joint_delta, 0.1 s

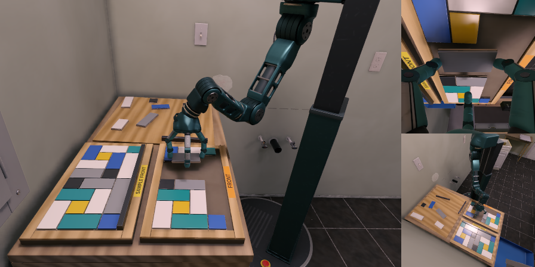R joints -73 26 100 -24 -100 -119, 233 454 80, -17 21 -96, -98 -14 14, 101, tips 0 -65 152, 54 31 152, -43 25 152. Torso joints 663. Base. Camera -156 1027 565, 45 -75 -49, -84 -54 6

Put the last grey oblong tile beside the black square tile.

R462547394474535575487t500504500i495496500m497501500 B500500500
